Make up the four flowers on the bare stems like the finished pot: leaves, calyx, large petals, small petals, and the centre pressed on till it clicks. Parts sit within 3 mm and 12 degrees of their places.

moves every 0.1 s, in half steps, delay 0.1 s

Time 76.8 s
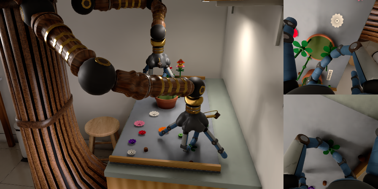C524 R549666471500600500443500418021t500480662i646500657m500520663r354500657e466562417 L520631569500600500430500428007t500513662i621500674m500486662r379500674e517528668

R498500502 L498514502
L498516502
L498520502m498503498
L498522502
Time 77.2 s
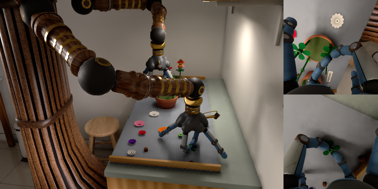C524 R549667471500600500443500418021t500480662i646500657m500520663r354500657e466562417 L520635569500600500430500428007t500513662i621500674m500486662r379500674e517531668

L498524502
L498522502
L498518502
L498514502m501503498
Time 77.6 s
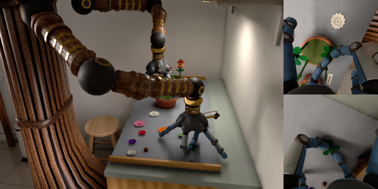C524 R549667471500600500443500418021t500480662i646500657m500520663r354500657e466562417 L520640569500600500430500428007t500513662i621500674m499486662r379500674e517534667

L498510502
hold
L498500500
hold
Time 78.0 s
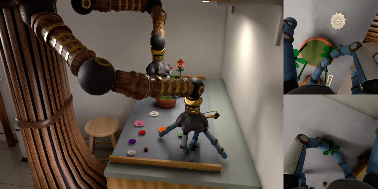C524 R549667471500600500443500418021t500480662i646500657m500520663r354500657e466562417 L520641569500600500430500428007t500513662i621500674m500486662r379500674e517534667

hold
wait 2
R499498504
hold
hold
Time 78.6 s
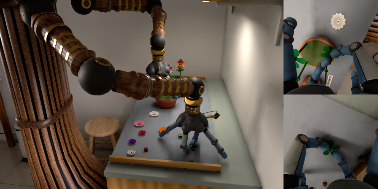C524 R549667471500600500443500418021t500480662i646500657m500520663r354500657e466562417 L520641569500600500430500428007t500513662i621500674m500486662r379500674e517534667

hold
R498500502t500505500m500495500 Lt500499499m500502499
R498502502 Lt500500499m500501500
Rm500495500 Lt500501500m500499500
Rt500504500m500495500 L498498502t500502500m500498500
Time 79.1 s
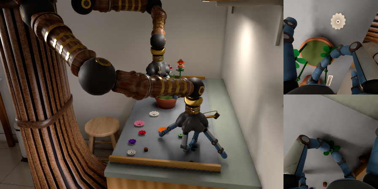C524 R549667471500600500443500418012t500484662i646500657m500516663r354500657e466562418 L520641569500600500430500428007t500513662i621500674m500486662r379500674e517535667

Rt500499500m500495500 L498484502t500503500m500497500
Rt500499500m500500499r501500501 L500466502t500507501i509500495m500493501r491500495
Rt500502498i496500504m500497497r505500504 L499438506500496500500t500511501i515500491m500490501r485500491
Rt500504498i492500506r507500506 L498416512500492500500i518500488r482500488
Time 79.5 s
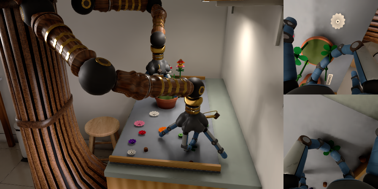C524 R549667471500600500443500418010t500484662i646500657m500513662r354500657e466562418 L520636569500600500431500428018t500519662i626500672m500481662r374500672e517530668

Ri492500506r508500506 L496414526500482500500i514500490r486500490
Ri492500506r508500506e505502505 L496428540500470500500i510500492r490500492e475464545
R498490502i492500506r508500506 L496450552500464500500i506500495r494500495e467480553
R497480504i492500505r508500505 L497472558500464502500
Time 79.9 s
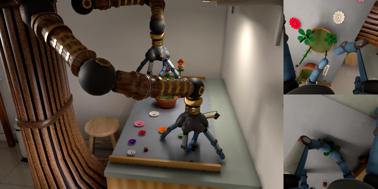C524 R549667471500600500443500418008t500486662i637500664m500513662r363500664e466562418 L520620574501600500441500419031t500526663i642500661m500475663r358500661e513521675

R494462509500498500500i492500505r508500505 L496484564502464502500i502500498r498500498
R493446521500496500500i492500505r508500505 L493490570502462500500
R482450552500490500500i493500504r507500504 L490494575500462500500
R471456578500484500500i494500503r506500504 L491496584500464500500
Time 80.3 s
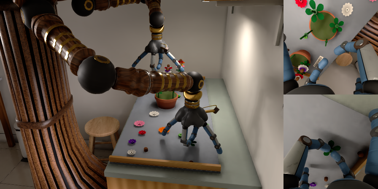C524 R549660474501600500445500417008t500486662i627500671m500513662r372500671e466559415 L519616588500600500466500406031t500526663i645500658m500475663r355500658e504518688

R469462592500482502500 L491496594500464500500
R470466597500480502500 L490496598502464500500
R473464595500476502500 L492500600502464500500
R475460593502474500500 L494502600500464500500
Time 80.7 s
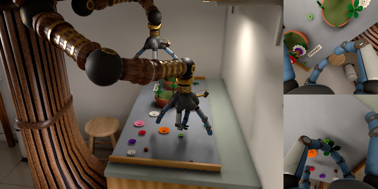C524 R542650496500600499459499409008t500486662i622500674m500513662r378500674e475554421 L517615611500600500498500400031t500526663i646500657m500475663r354500657e483515708

R477458594502474500500 L496504599500464500500
R477456592500474500500e543486549 L499504597502464500500e424504547
R480456590500474502500e542484551 L504508592502464500500
R479458592502474502500e546484556 L506512588502464500500
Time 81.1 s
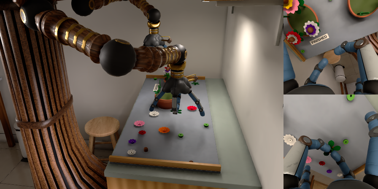C524 R538642514501600499476500403008t500486662i622500674m500513662r378500675e482551428 L518616630500600500522500403031t500526663i646500657m500475663r354500657e468515718

R479460592502476500500e545488558 L507514582502462500500
R479460592500478500500e545486562 L508510578500462498500
R475462591500480500500e544488568 L505510572500464498500
R475466593502480500500 L505512570502464500500
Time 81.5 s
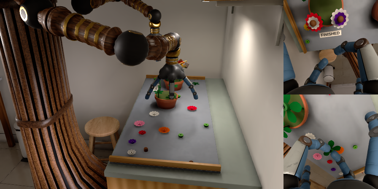C524 R534633535500600499494499400008t500486662i622500674m500513662r378500675e492547441 L520619650500600499550500413031t500526663i646500657m500475663r354500657e453516724

R477470595502482500500 L504512565502464500500
R477474595500482500500 L503510559502464500500
R476478597500482500500 L501512555502464498500
R480482598502482500500 L500516553500464498500
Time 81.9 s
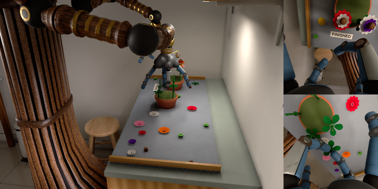C524 R529626557500600499509499400008t500486662i622500674m500513662r378500675e501544457 L521622665499600500572500431031t500526663i646500657m500475663r354500657e444518727

R480488598502482500500 L498522550500464500500
R481496596500482498500e522504593 L498532548502464500500
R484508585500484498500e515512585 L497554544502466498500
R487518569502486500500 L496574540500468498500
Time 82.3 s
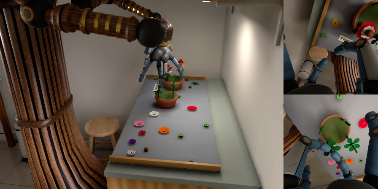C524 R525624579500600499523499403008t500486662i622500674m500513662r378500675e507543477 L522628677499600500589501454031t500526663i646500657m500475663r354500657e438521728

R491520541 L495590530500474500500
R495518515502496498500 L497596518502484498500
R498510502 L497586508502492498500
L498572502502496498500
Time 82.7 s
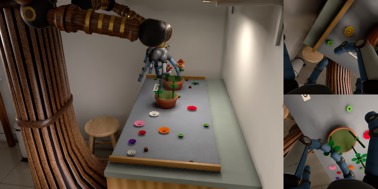C524 R524628590500600499530499405008t500486662i622500674m500513662r378500675e508545487 L521648684499600499596501472031t500526663i646500657m500475663r354500657e437534728

L496552499
L496534499500500498500e503532494
L498516500e501522496
hold
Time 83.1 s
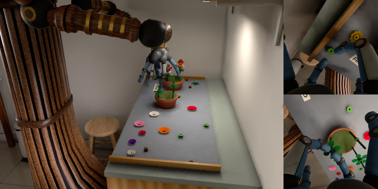C524 R524629590500600500530500405008t500486662i622500674m500513662r378500675e508546487 L521661685500600500597500474031t500526663i646500657m500475663r354500657e438543727

hold
hold
hold
hold
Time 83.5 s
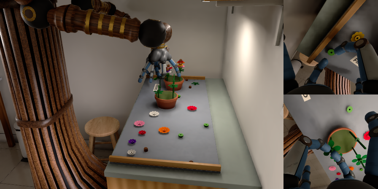C524 R524629590500600500530500405008t500486662i622500674m500513662r378500675e508546487 L521661685500600500597500474031t500526663i646500657m500475663r354500657e438543727

R497498495 L499496496
hold
R499498496
hold
hold
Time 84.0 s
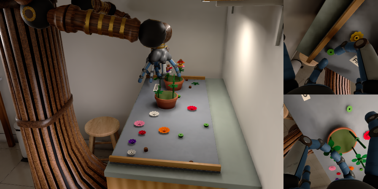C524 R524629589500600500530500405008t500486662i622500674m500513662r378500675e508545486 L521661684500600500597500474031t500526663i646500657m500475663r354500657e438543727

R496502497 L494508497
R497506495 L492518497
R499508496 L494518499
R498508498t500503498i499500501m500498499r501500500 L496514499
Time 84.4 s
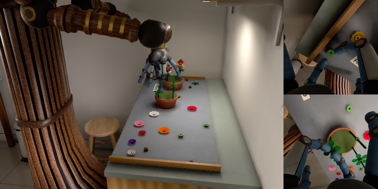C524 R524630589500600500530500405008t500486662i622500674m500513662r378500675e508546486 L521664684500600500597500474031t500526663i646500657m500475663r354500657e438545726

R496508499 L498510498
R496508499 L498504498
R498510500 L498500500
R498512498
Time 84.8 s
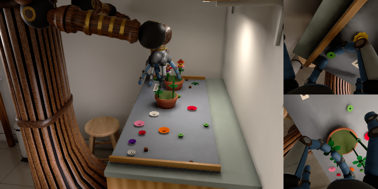C524 R524632589500600500530500405008t500486662i621500675m500514662r379500675e508547486 L521666684500600500597500474031t500526663i646500657m500475663r354500657e438546726

R496516497
R496520497 L498498498
R498522498
R498522498
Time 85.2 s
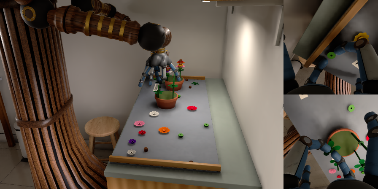C524 R524636589500600500530500405008t500486662i621500675m500514662r379500675e508549487 L521666684500600500597500474031t500526663i646500657m500475663r354500657e438546726

R498520498
R498518498m500496498
R496514497
R496510497
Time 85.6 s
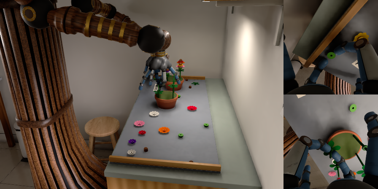C524 R524641589500600500530500405008t500486662i621500675m500514663r379500675e507552487 L521666684500600500597500474031t500526663i646500657m500475663r354500657e438546726

R498504498
hold
hold
Rt500501499m500498499 L498500498t500495500m500505500
Rt500499500m500499500 L498502498
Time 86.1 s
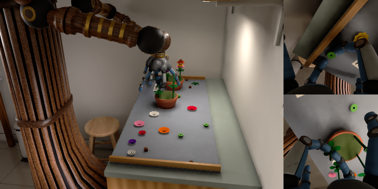C524 R524642589500600500530500405008t500486662i621500675m500513662r379500675e507552487 L521666684500600500597500474031t500526663i646500657m500475663r354500657e438546726

Rm500501500 Lt500495500m500505500
R498498498t500499500m500502500 Lt500495500m500505500
R498486500t500498500m500503500 Lt500495500m500505500
R496470497t500497500m500504500 Lt500500499m500501499
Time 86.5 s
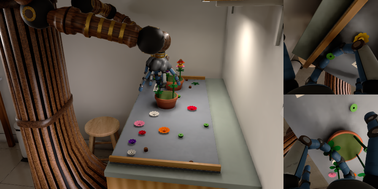C524 R524642589500600500530500405010t500485662i621500675m500514662r379500675e507552487 L521667684500600500597500474020t500520663i646500657m500480663r354500657e438547726

R497444493t500491500i510500494m500509500r490500494 Lt500499498i497500503m500504496r503500503
R498426488t500492501i516500490m500509501r484500490e506468489 Lt500498497i494500505m501505495r506500505
R501434470t500494501i516500490m500507501r484500490e502474474 Lt500497498i492500506m501505497r508500506
R502456448500502502500i513500491r487500491 Li492500506r508500506
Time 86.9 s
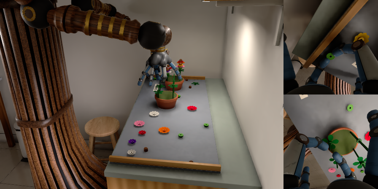C524 R524631588501600500530500405026t500477662i629500670m500522662r371500670e508546485 L521667684500600500597500474018t500519662i643500660m500482662r357500660e438546726

R506484422i510500492r490500492 L498490498t500497498i492500506m500504498r508500506
R509504404500504500500i507500494r493500494 L498476498i492500505r508500505
R510514398 L498454498i492500505r508500505
R513512397500504502500i502500498r498500498 L497434495i493500505r507500505
